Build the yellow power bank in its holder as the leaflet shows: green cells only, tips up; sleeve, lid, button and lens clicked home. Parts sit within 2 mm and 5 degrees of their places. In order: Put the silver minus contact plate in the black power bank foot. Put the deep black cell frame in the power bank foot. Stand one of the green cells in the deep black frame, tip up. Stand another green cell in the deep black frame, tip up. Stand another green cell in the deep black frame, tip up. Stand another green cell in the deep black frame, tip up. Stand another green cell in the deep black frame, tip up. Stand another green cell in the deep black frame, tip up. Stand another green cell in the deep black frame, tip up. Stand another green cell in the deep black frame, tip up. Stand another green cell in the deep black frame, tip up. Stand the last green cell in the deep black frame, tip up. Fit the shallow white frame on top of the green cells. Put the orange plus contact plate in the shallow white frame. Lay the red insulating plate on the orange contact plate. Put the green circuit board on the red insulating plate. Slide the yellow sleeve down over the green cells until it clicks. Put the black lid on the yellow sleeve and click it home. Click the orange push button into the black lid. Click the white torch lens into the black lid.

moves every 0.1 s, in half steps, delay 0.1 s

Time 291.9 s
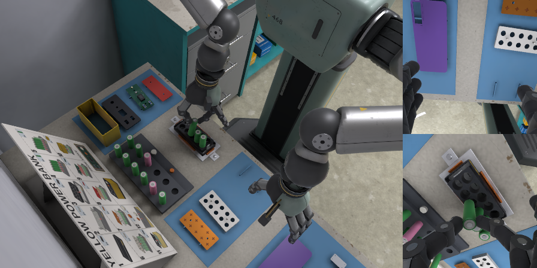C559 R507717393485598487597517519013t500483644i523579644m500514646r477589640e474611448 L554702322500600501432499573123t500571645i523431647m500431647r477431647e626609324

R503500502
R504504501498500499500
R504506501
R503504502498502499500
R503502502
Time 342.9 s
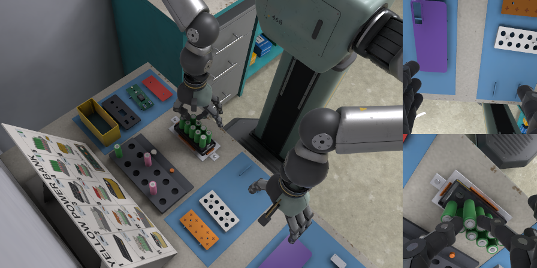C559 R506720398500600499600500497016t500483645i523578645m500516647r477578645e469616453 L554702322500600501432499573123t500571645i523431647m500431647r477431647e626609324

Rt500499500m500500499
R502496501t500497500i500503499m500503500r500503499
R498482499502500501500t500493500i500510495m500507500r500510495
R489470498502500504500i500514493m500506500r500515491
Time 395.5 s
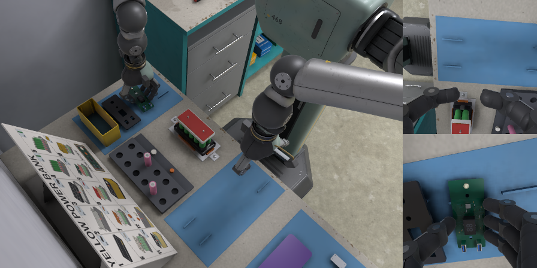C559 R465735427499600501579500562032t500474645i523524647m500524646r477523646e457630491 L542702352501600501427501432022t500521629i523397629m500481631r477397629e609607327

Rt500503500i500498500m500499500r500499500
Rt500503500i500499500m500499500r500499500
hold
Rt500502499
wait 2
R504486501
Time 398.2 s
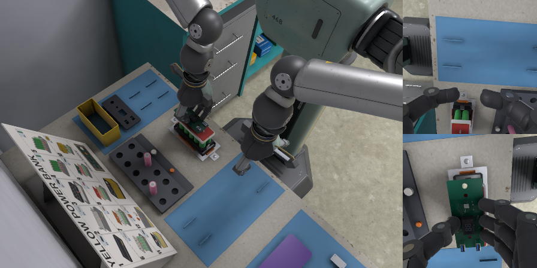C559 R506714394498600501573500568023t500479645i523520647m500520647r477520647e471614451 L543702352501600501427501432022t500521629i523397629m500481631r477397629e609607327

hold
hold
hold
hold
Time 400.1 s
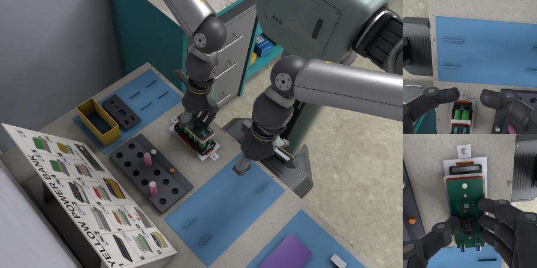C559 R508717392499600501573500569023t500479645i523520647m500520647r477520647e471616448 L542702352501600501427501432022t500521629i523397629m500481631r477397629e609607327

R502500501m500500499r500500499
R502504501t500498500i500503500m500503500r500503500
Rt500494500i500506500m500506500r500506500
Rt500493500i500507500m500506500r500506500
hold
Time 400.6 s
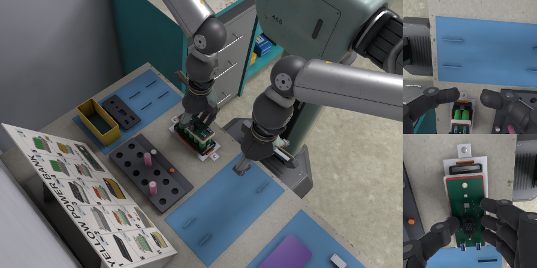C559 R508718392499600501573500569032t500475645i523524647m500524646r477524647e471617448 L542702352501600501427501432022t500521629i523397629m500481631r477397629e609607327

Ri500502500
hold
R501496503
R501480503
R493464503t500498500i500502500m500502500r500502500
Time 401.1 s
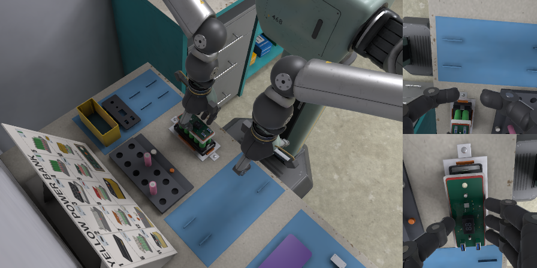C559 R508718392499600501573500569036t500472645i523526647m500526646r477526646e471617448 L542702352501600501427501432022t500521629i523397629m500481631r477397629e609607327

R466470504t500495500i500505500m500506500r500506500
R435486508t500491500i500509500m500509500r500509500
R411500511t500489500i500511500m500511500r500511500e482500541
R397506511t500489500i500510500m500510500r500510500
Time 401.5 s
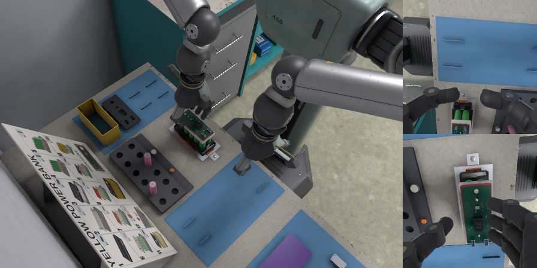C559 R501712393499600501573500568045t500468645i523531647m500531646r477531646e469614453 L543702352501600501427501432022t500521629i523397629m500481631r477397629e609607327

R394508512
R396508513
R396508513
R396510513
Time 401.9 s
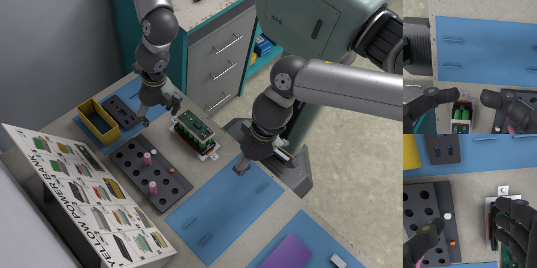C559 R478714395500600501573499569064t500458645i523540647m500540646r477540646e465616462 L542702352501600501427501432022t500521629i523397629m500481631r477397629e609607327

R394510512
R397508511e498506499
R402506510501498503500
R411506508
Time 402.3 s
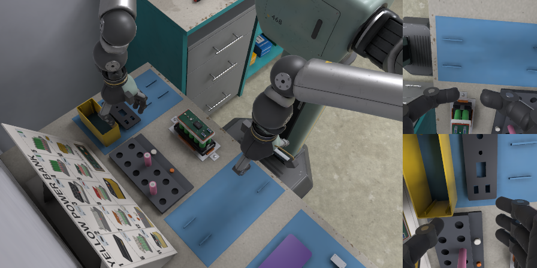C559 R455717397500600501573499568065t500458645i523540647m500540646r477540646e463618465 L542702352501600501427501432022t500521629i523397629m500481631r477397629e609607327

R430506509
R448502506
R473500504
hold
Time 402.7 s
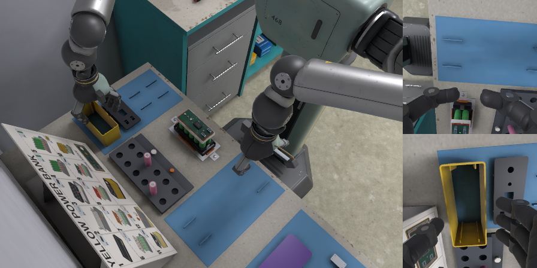C559 R437718399500600502572499569065t500458645i523540647m500540646r477540646e463620463 L542702352501600501427501432022t500521629i523397629m500481631r477397629e609607327

hold
hold
hold
hold
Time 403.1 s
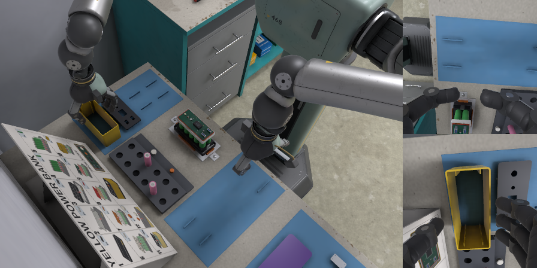C559 R437718399499600502572499569065t500458645i523540647m500540646r477540646e463620463 L542702352501600501427501432022t500521629i523397629m500481631r477397629e609607327

hold
R504498501
hold
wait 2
R503510502
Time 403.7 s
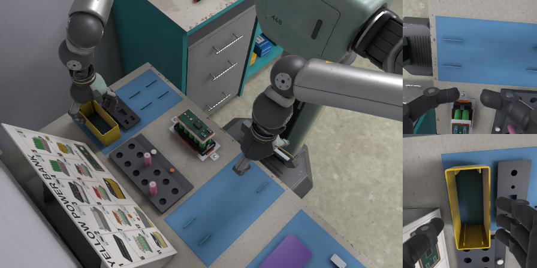C559 R437718399499600502572499569065t500458645i523540647m500540646r477540646e463620463 L542702352501600501427501432022t500521629i523397629m500481631r477397629e609607327

R503522502
R503526502
R502524501498502499500
R502524501e492528495
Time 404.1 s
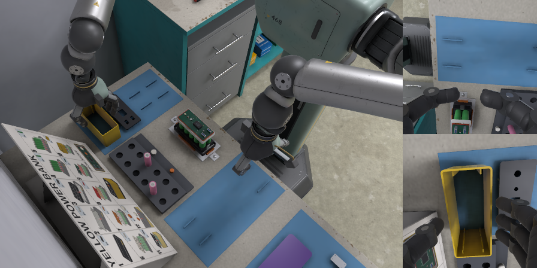C559 R438723399500600502572499569065t500458645i523540647m500540646r477540646e463622463 L542702352501600501427501432022t500521629i523397629m500481631r477397629e609607327

R502520501500500500500e492530495
R502512501
hold
hold
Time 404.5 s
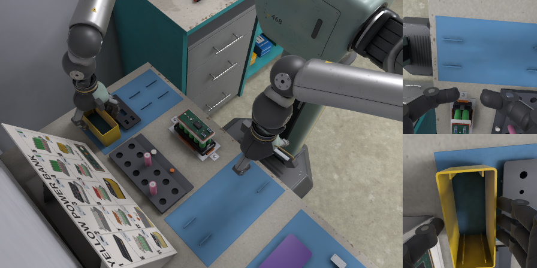C559 R437727399500600501573499569065t500458645i523540647m500540646r477540646e461627463 L542702352501600501427501432022t500521629i523397629m500481631r477397629e609607327

Rt500502500i500498500m500498500r500498500
Rt500505500i500495500m500495500r500495500
Rt500509500i500491500m500491500r500491500
Rt500511500i500489500m500489500r500489500
Rt500512500i500488500m500488500r500488500
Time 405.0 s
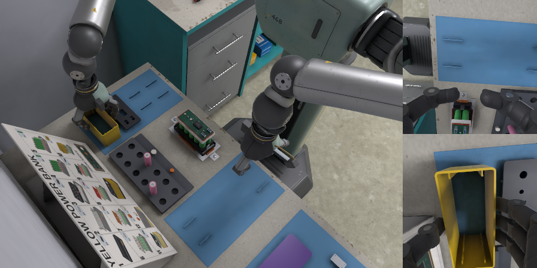C559 R437727399500600501573499569054t500463645i523535647m500535646r477535647e461627463 L542702352501600501427501432022t500521629i523397629m500481631r477397629e609607327

Rt500503500i500499500m500499500r500499500
Rt500509498i500497498m500498499r500498499
Rt500516496i500495498m500496498r500495498
R503496502t500517496i500492498m500493499r500493499
R503484502i500490498m500491498r500491498
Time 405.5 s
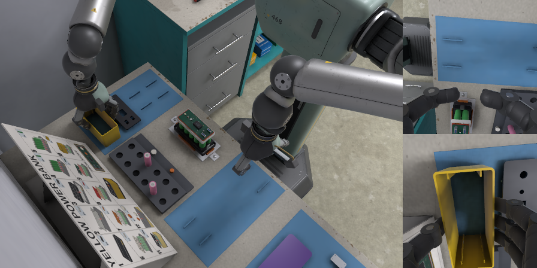C559 R438727399500600502573499569051t500465645i523534647m500534646r477534646e461627463 L542702352501600501427501432022t500521629i523397629m500481631r477397629e609607327

R509472501m500491499
R524466499
R544466498r500491499
R567464494
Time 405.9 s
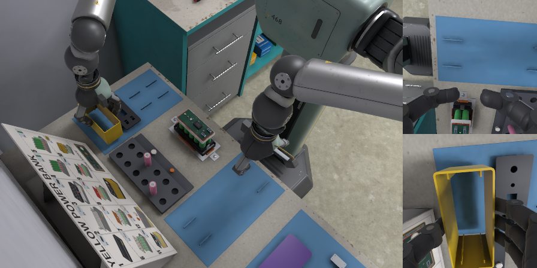C559 R441721398500600501573499569051t500465645i523533647m500533646r477533646e461624464 L542702352501600501427501432022t500521629i523397629m500481631r477397629e609607327

R584460493
R592454491
R596454492
R596454492e520460487
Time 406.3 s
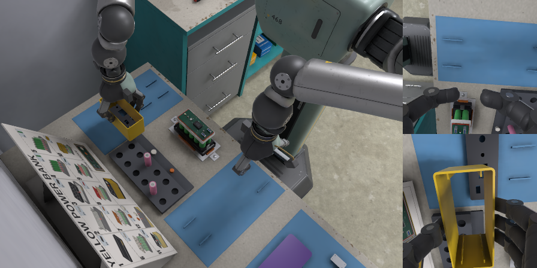C559 R459712396499600501573500569051t500465645i523533647m500533646r477533647e462619466 L542702352501600501427501432022t500521629i523397629m500481631r477397629e609607327

R595456493e528450483
R596454492e527458482
R595456491e529458478
R596460492e534454474
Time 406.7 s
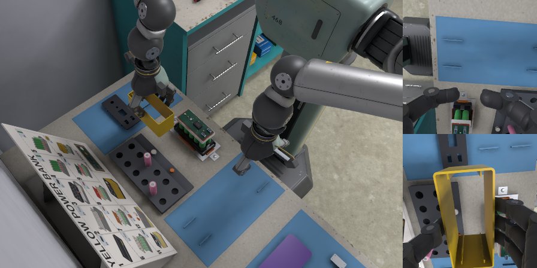C559 R482702394499600501573500569051t500465645i523533647m500533646r477533647e469608463 L542702352501600501427501432022t500521629i523397629m500481631r477397629e609607327

R598466493e530466472
R593492494e520490465
R583516495e513506458
R563526496e508512462
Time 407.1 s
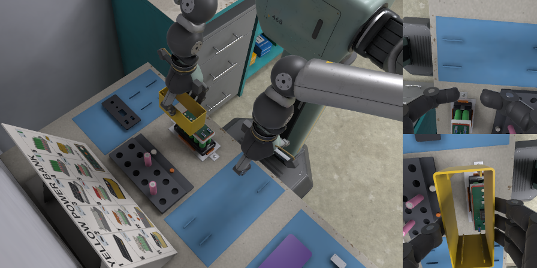C559 R503700393499600501573500569051t500465645i523533647m500533646r477533647e475603456 L543702352501600501427501432022t500521629i523397629m500481631r477397629e609607327

R540524498
R522514500
hold
R501498503
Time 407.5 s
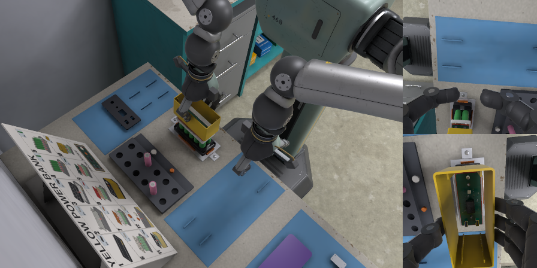C559 R508703392499600501573500569051t500465645i523533647m500533646r477533647e475605452 L542702352501600501427501432022t500521629i523397629m500481631r477397629e609607327

hold
hold
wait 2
R499498502
hold
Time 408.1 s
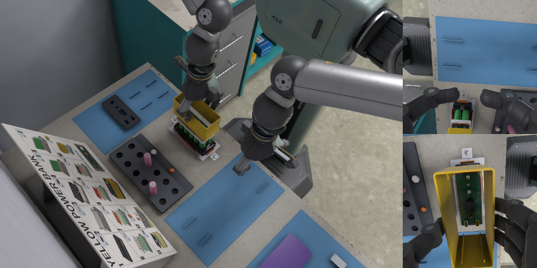C559 R508703392499600501573500569051t500465645i523533647m500533646r477533647e475605452 L542702352501600501427501432022t500521629i523397629m500481631r477397629e609607327

hold
hold
R502510504
R502520504498502499500
R502520504
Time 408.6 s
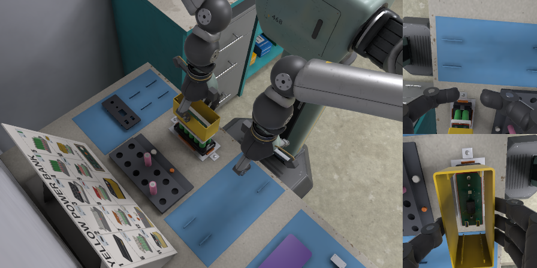C559 R508704392499600501573500569051t500465645i523533647m500533646r477533647e475605452 L543702352501600501427501432022t500521629i523397629m500481631r477397629e609607327

R501516503
R501510503
R503504502
R503504502
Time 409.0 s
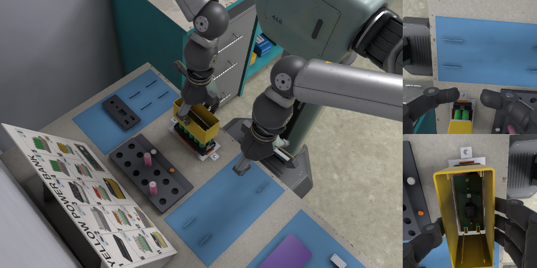C559 R508708392500600500573500568051t500465645i523533647m500533646r477533647e474608451 L542702352501600501427501432022t500521629i523397629m500481631r477397629e609607327

R501506503
R499504502
hold
hold
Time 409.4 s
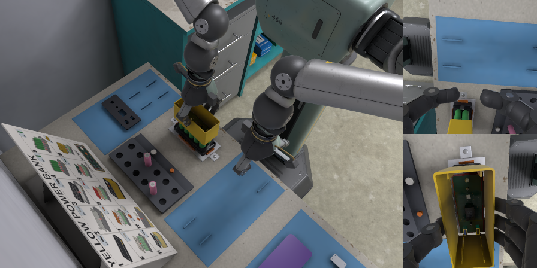C559 R508710392500600500573500568051t500465645i523533647m500533646r477533647e474609451 L543702352501600501427501432022t500521629i523397629m500481631r477397629e609607327

hold
R502516504t500523493i500487498m500487497r500487497
R502534504500498500500t500527492i500485498m500485497r500485497
R501544503t500528491i500485497r500484496
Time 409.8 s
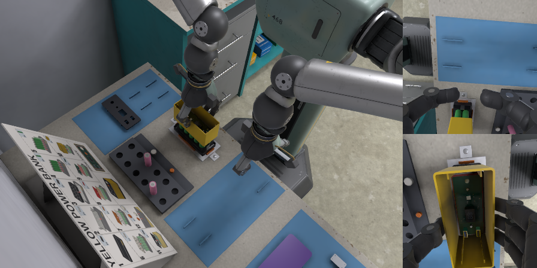C559 R508712392500600501573500568050t500465645i523533647m500533646r477533646e473610450 L543702352501600501427501432022t500521629i523397629m500481631r477397629e609607327

R499544502i500484497m500485497
R501534503
R502518504
R502510504
